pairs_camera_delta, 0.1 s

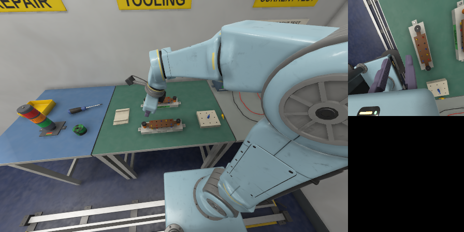R -104 -37 481, -38 59 72, 3 -76 64, 32. Base. Camera 584, 0 -64 -77

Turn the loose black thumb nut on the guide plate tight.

done
